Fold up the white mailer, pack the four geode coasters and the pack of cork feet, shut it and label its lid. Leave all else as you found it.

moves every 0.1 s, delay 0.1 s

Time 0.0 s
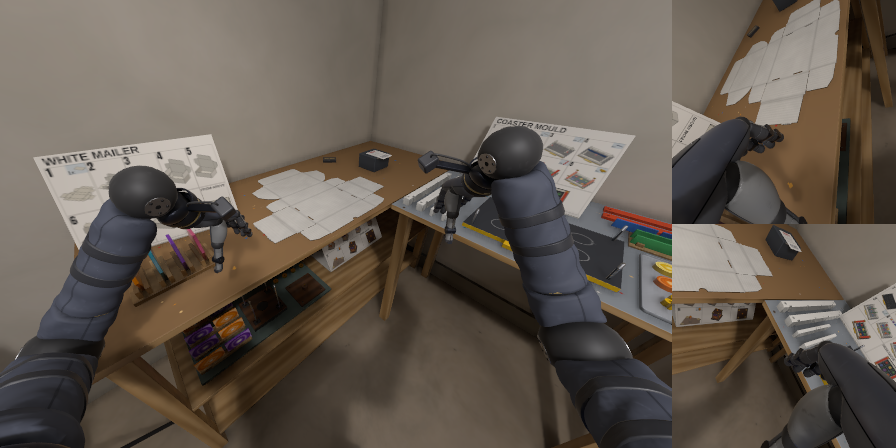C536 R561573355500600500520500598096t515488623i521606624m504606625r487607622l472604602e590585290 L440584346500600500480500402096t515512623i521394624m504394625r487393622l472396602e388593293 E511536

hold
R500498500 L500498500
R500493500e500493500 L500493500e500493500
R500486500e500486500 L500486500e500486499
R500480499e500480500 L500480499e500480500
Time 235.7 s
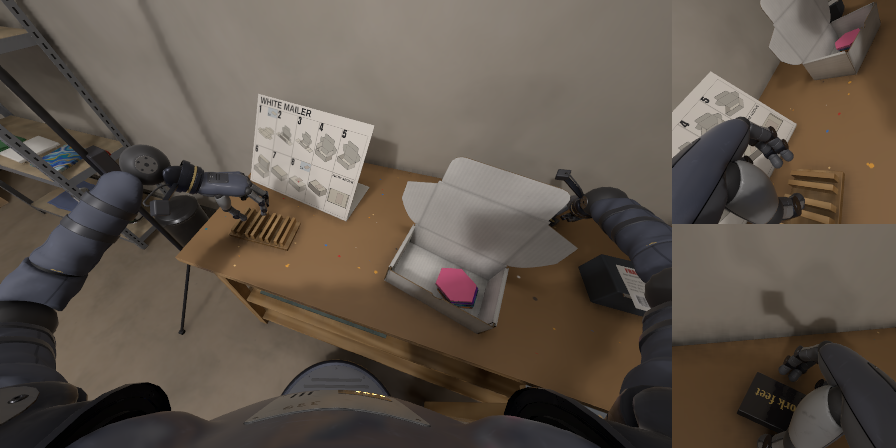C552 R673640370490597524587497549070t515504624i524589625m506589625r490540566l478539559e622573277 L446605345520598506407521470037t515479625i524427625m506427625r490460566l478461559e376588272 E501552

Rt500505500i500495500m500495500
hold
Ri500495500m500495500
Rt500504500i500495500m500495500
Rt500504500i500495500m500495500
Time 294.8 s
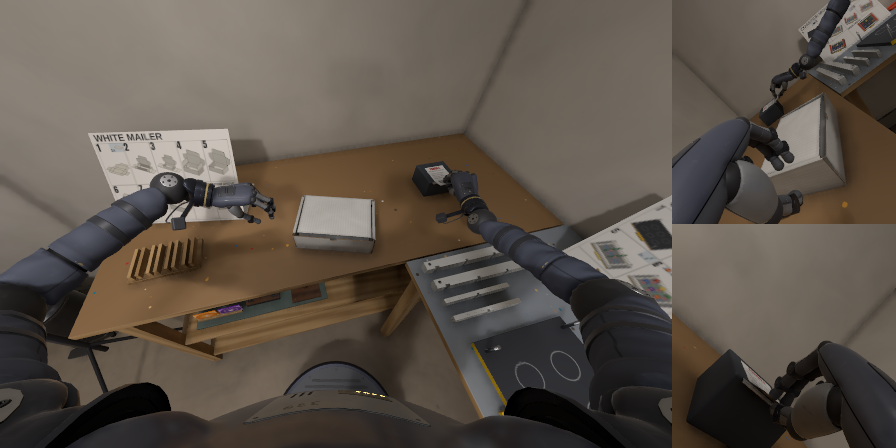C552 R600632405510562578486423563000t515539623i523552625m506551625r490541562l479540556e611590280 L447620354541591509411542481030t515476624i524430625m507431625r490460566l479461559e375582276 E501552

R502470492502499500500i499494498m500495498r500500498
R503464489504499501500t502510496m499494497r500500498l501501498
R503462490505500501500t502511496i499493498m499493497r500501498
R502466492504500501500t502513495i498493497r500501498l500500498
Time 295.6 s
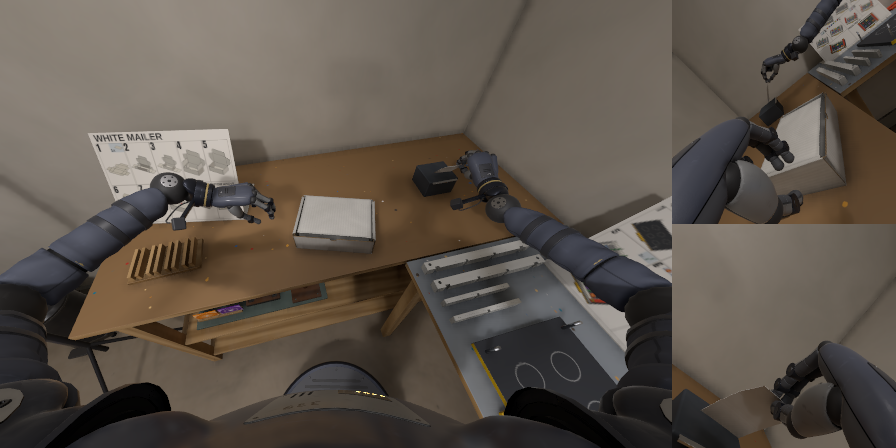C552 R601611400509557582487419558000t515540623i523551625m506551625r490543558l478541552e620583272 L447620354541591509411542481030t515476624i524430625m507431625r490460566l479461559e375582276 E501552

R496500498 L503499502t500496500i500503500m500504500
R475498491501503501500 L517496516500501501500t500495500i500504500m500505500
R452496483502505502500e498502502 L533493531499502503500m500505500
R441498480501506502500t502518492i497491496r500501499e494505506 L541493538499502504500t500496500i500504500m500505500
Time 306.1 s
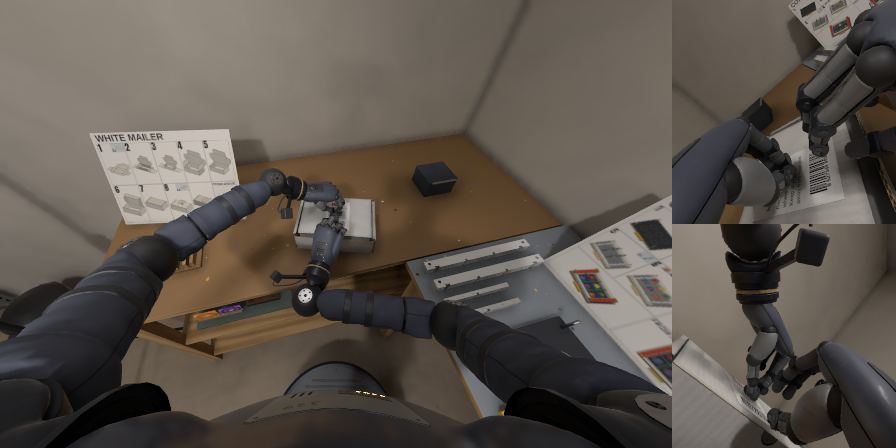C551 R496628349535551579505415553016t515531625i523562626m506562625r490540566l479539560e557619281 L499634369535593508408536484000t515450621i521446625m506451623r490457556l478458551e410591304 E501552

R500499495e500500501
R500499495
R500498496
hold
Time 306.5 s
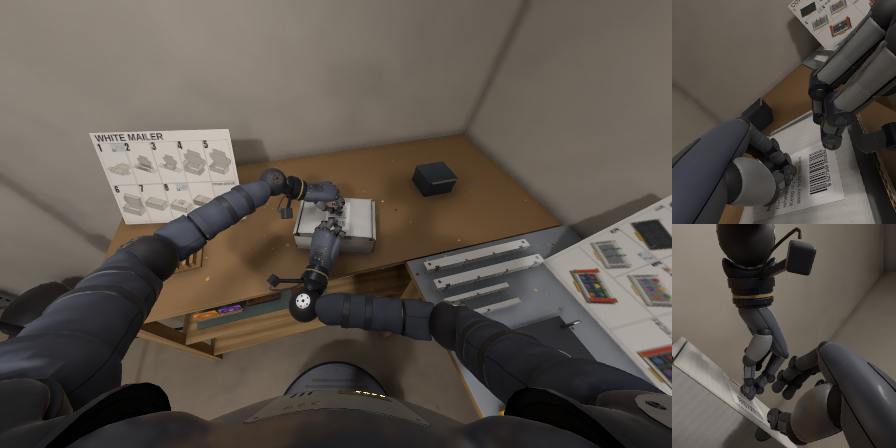C551 R496627346535551579505415553016t515531625i523562626m506562625r490540566l479539560e557619281 L499633369535593508408536484000t515450621i521446625m506451623r490457556l478458551e410591304 E501552

hold
hold
R516490495t500492500i500508500m500508500e515506489
R533478488t500483500i500517500m500517500e532507483
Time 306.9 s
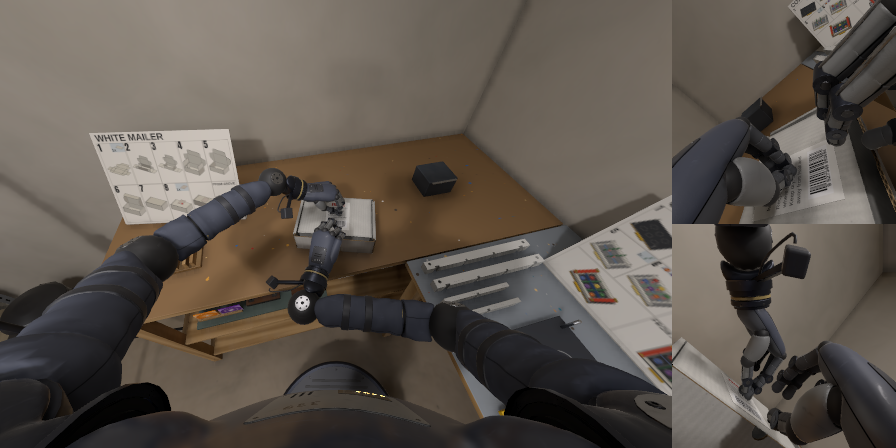C551 R496626345535551579505415553017t515531625i523562626m506563625r490540566l479539560e560620279 L499633369535593508408536484000t515450621i521446625m506451623r490457556l478458551e410591304 E501552

R545476490t500477500i500523500m500523500e540505479
R549480496t500481500i500519500m500519500
R549482500
R549482501
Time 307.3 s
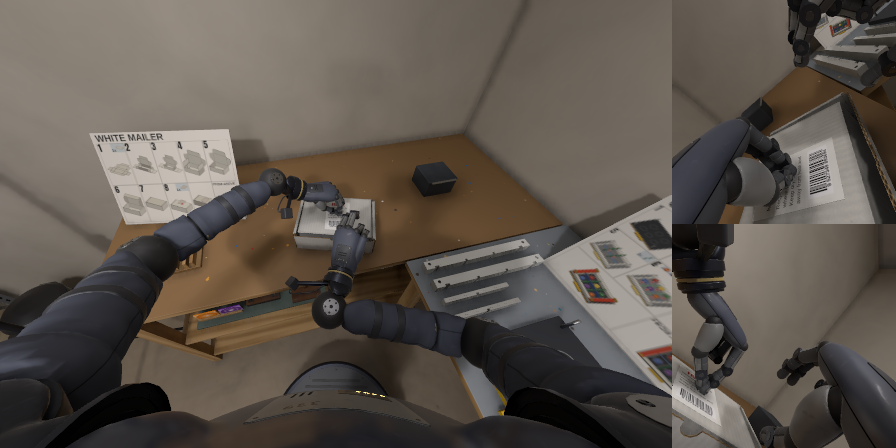C551 R512617341535551579505415553061t515509625i523585626m507585625r490540566l479539560e573621273 L498634370535593508408536484000t515450621i521446625m506451623r490457556l478458551e410591304 E501552

R549483501e546484492
R546484500e543482493
R529490501
hold
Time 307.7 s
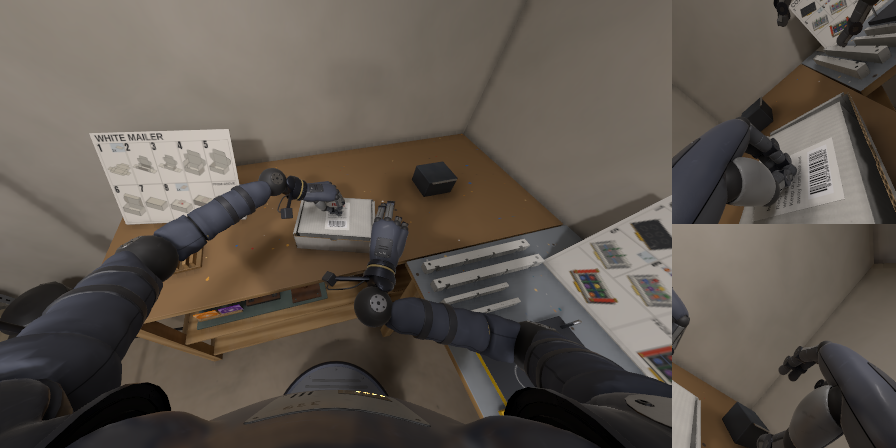C551 R533609340535551579505415553070t515504625i523589626m507589625r490540566l479539560e593615270 L499633369535593508408536484000t515450621i521446625m506451623r490457556l478458551e410591304 E501552

R500501503
hold
L500512500
L499503501498501502500
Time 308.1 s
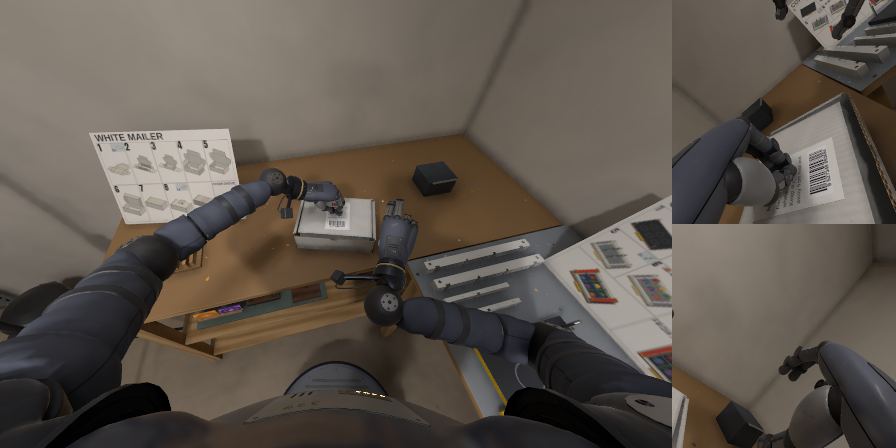C551 R535608339535551579505415553070t515504625i523589626m507589625r490540566l479539560e595613269 L499633369535593508408536484000t515450621i521446625m506451623r490457556l478458551e410591304 E501552

L497493499498502501500
L496492489m499513493
L497496478
L498507481
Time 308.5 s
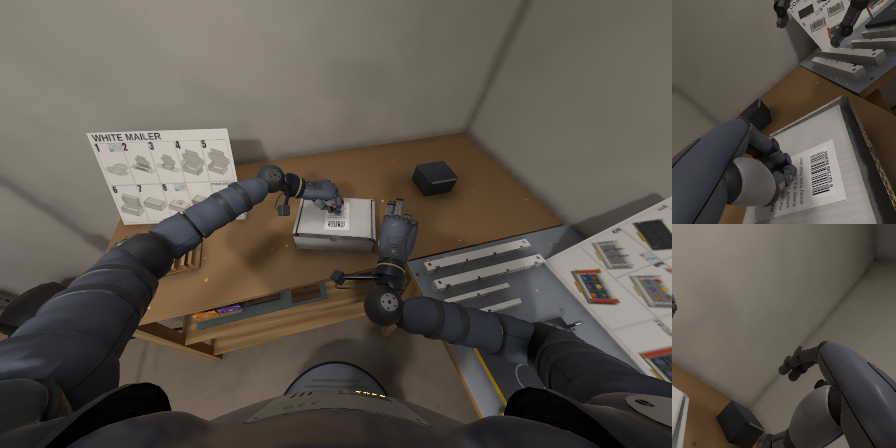C552 R535608339535551578505415553070t515504625i523589626m507589625r490540566l479539560e595613267 L497631366534594506407535485000t515450621i521446625m506452624r490457556l478458551e407589302 E501552

L500512493
L501511501
L500506501
L500500500
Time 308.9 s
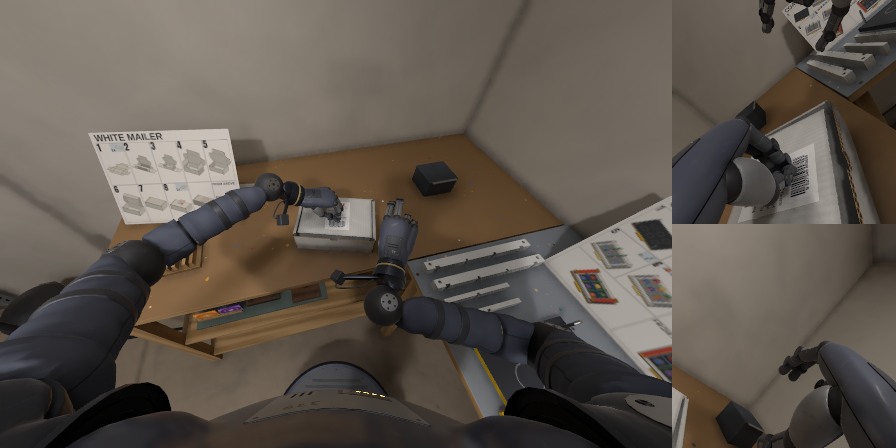C552 R535608339535551579505415553070t515504625i523589626m507589625r490540566l479539560e595613268 L497633363535594506408535485000t515450621i521446625m505452623r490457556l478458551e405591301 E501552

L500494499
L499493490
L498497480
L498507484
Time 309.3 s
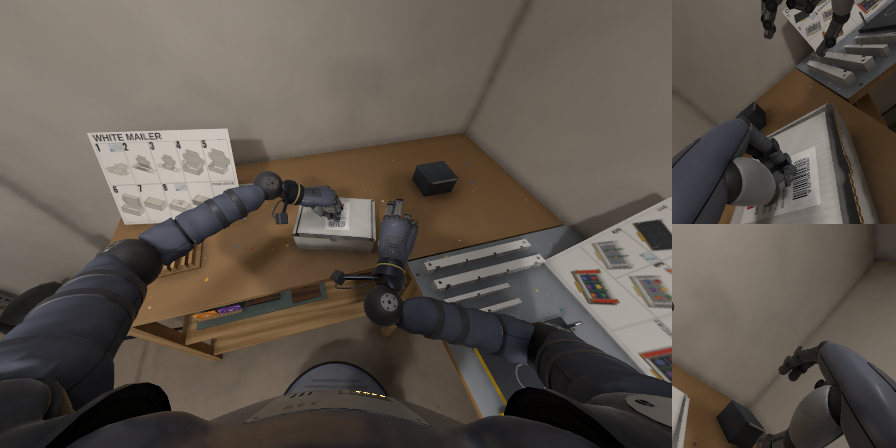C552 R535608339535551578505415553070t515504625i523589626m507589625r490540566l479539560e595613268 L497631359534594506407535485000t515450621i521446625m505452624r490457556l478458551e401590299 E501552

L499513494
L501510500
L500505501
L499493501
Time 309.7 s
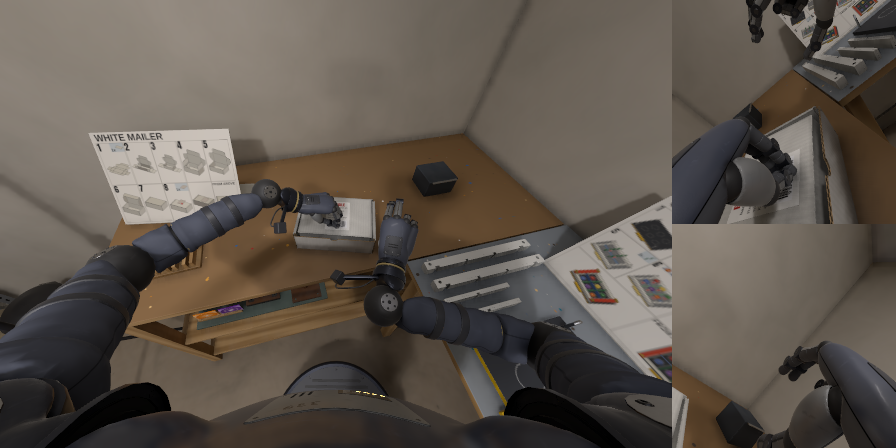C552 R535608339535551579505415553070t515504625i523589626m507589625r490540566l479539560e595614269 L497634357535594506408535485000t515450621i521446625m505452623r490457556l478458551e401591298 E501552

L497482501
L498482501
L498492500
L500498499
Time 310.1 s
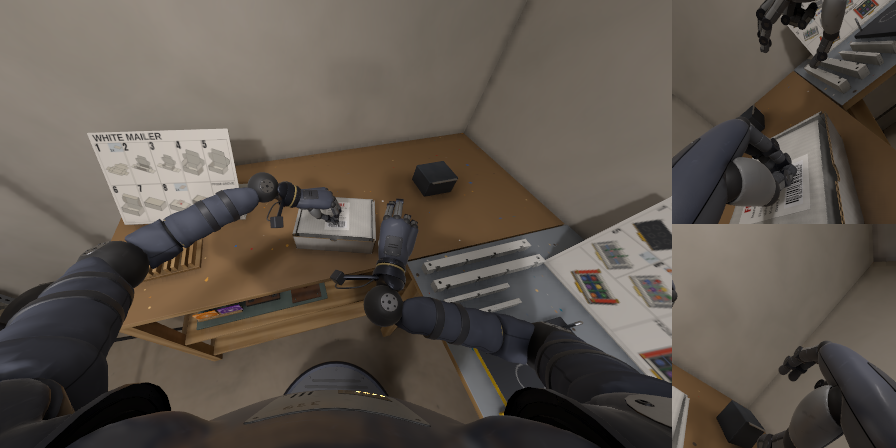C552 R535608339535551578505415553070t515504625i523589626m507589625r490540566l479539560e595613268 L496628357534594506407535485000t515450621i521446625m505452624r490457556l478458551e399588298 E501552

hold
L498497501t504478488m499512493
L486483502t502493496i501507497m500500499r500501502l500501501
L471468502t500522503i502487501m501483502r500501504l501501503
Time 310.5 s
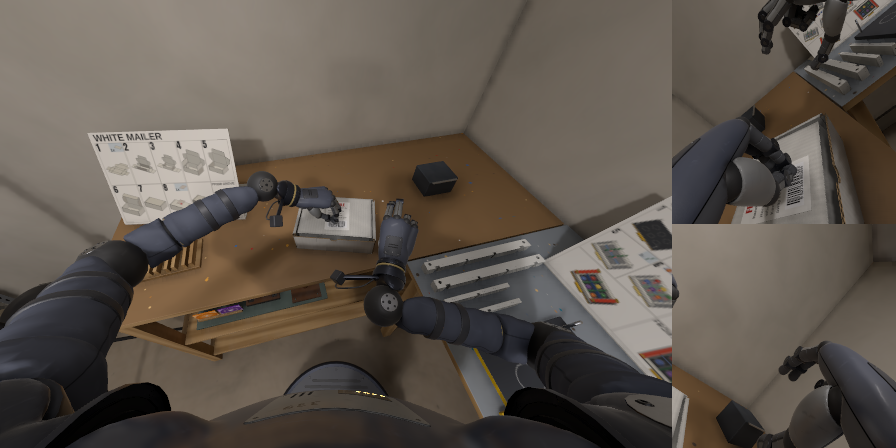C552 R535608339535551578505415553070t515504625i523589626m507589625r490540566l479539560e595613268 L495628357534594505407535485000t515450621i521446625m506452624r490457556l478458551e399588298 E501552

L459469504t500538504i502467501m501463503r500503507l501503506
L452477505t499543504i501471501m501466503r500502507l501502507
L448483506t500529500i501481499m500480500
L448485507i500492499m500490499l500500502
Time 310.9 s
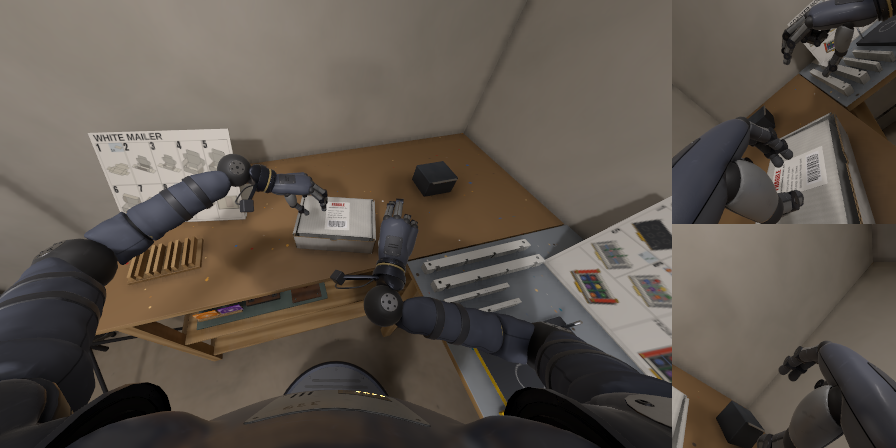C552 R535608339535551579505415553070t515504625i523589626m507589625r490540566l479539560e595613268 L479616359534594506407535485048t515482625i523419627m507420627r490460563l479461557e390582295 E501552

L448486507i500495499r500500502l500500501
L451486506m500497499
L469491504
hold
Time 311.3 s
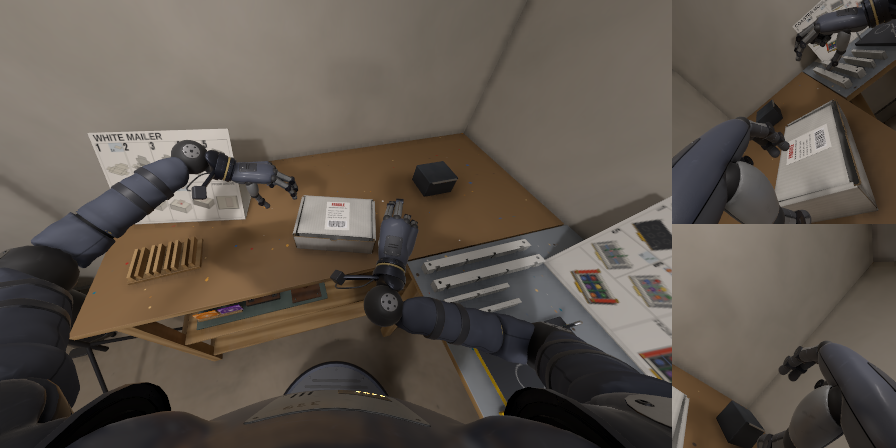C552 R535608339535551579505415553070t515504625i523589626m507589625r490540566l479539560e595613268 L455609362535594506408535484070t515496624i524411625m507411625r490460566l479461559e381576288 E501552

L501500500
hold
hold
hold
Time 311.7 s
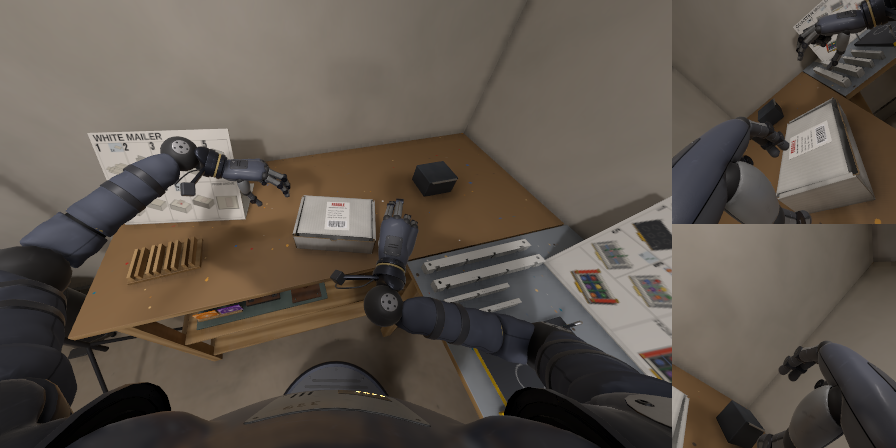C552 R535608339535551578505415553070t515504625i523589626m507589625r490540566l479539560e595613268 L454608362534594506407535485071t515496624i524411625m507411625r490460566l479461560e381576288 E501552

hold
hold
hold
L500500500
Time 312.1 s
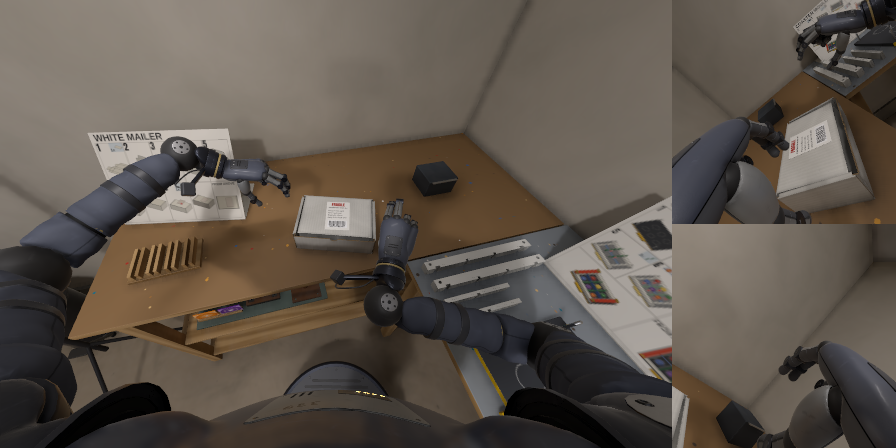C552 R535608339535551578505415553070t515504625i523589626m507589625r490540566l479539560e595613268 L454608362534594505407535485071t515496624i524411625m507411625r490460566l479461560e381576288 E501552

hold
R500500500
hold
hold
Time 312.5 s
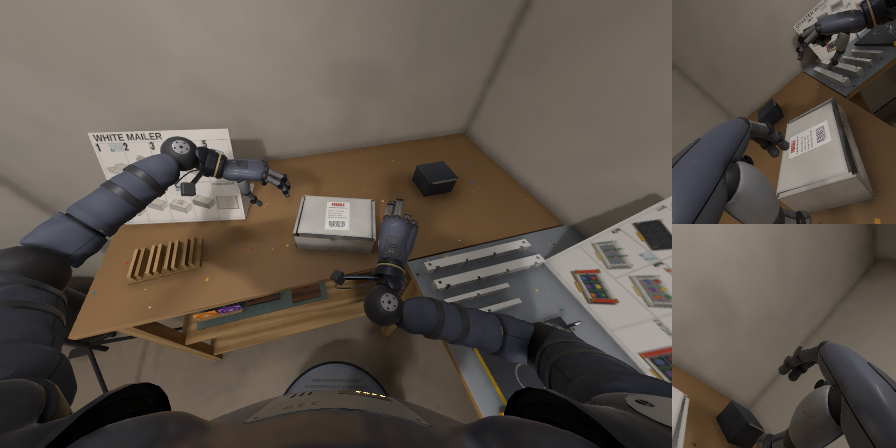C552 R535608339535551578505415553070t515504625i523589626m507589625r490540566l479539560e595613268 L454608362534594505407535485071t515496624i524411625m507411625r490460566l479461560e381576288 E501552

hold
hold
hold
hold
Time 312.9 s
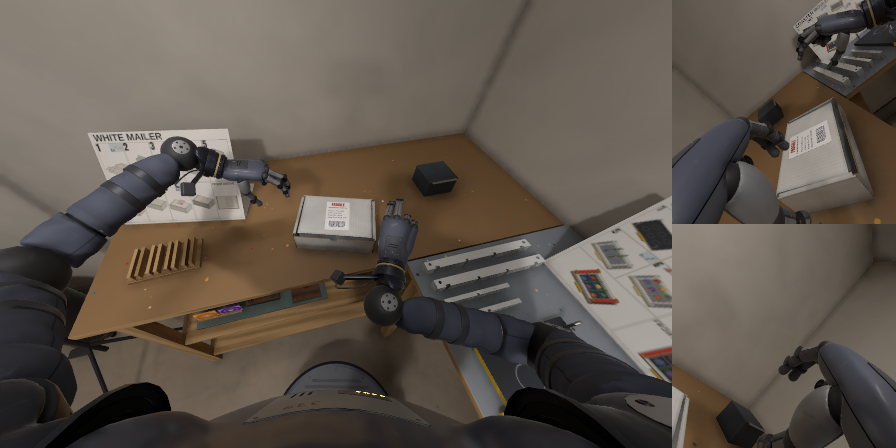C552 R535608339535551578505415553070t515504625i523589626m507589625r490540566l479539560e595613268 L454608362534594505407535485071t515496624i524411625m507411625r490460566l479461560e381576288 E501552

done
